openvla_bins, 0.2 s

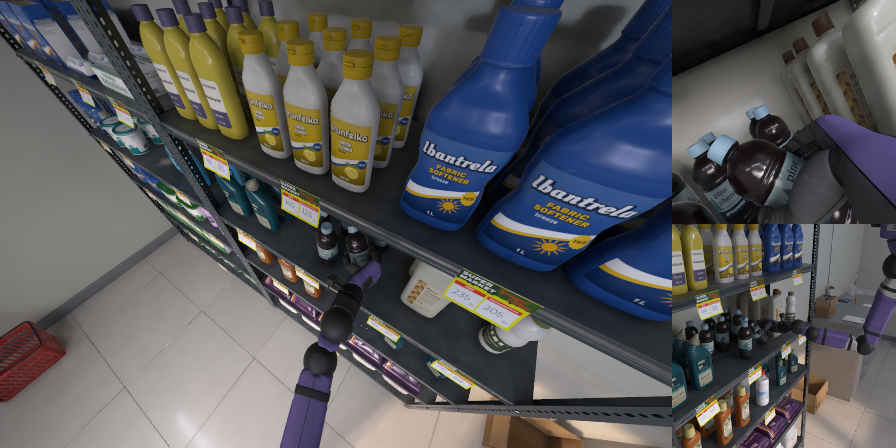R 72 82 679, -18 -52 84, 96 -27 3, 60, tips 14 10 123, 21 84 123, 4 85 123, -13 85 119, -28 87 105. Base. Head 33 51. Camera 1864, 0 -63 -78

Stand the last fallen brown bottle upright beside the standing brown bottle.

126 127 123 152 112 130 123 129 128 128 128 128 128 128 128 128 128 128 128 129 129 127 128 128 128 128 128
